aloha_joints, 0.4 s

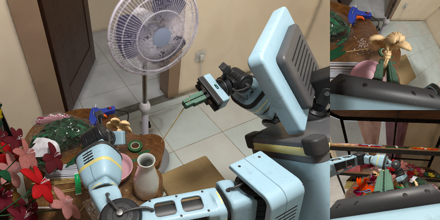R joints 101 -12 -46 100 -112 53 -23, 433 259 410, -6 100 -7, 96 7 27, 2. L joints 118 80 -80 93 -63 53 -27, 602 428 165, 46 -51 -72, -54 -81 23, 10. Torso joints 168. Camera -133 671 1011, 64 -38 -67, -48 -88 4
[2.061, 1.389, -1.403, 1.617, -1.095, 0.924, -0.466, 0.09, 1.757, -0.209, -0.811, 1.752, -1.963, 0.920, -0.402, 0.02, 0.168]

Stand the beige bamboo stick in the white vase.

[1.940, 1.529, -1.427, 1.632, -0.907, 0.788, -0.965, 0.08, 1.735, -0.251, -0.900, 1.699, -2.152, 0.702, -0.085, 0.00, 0.167]
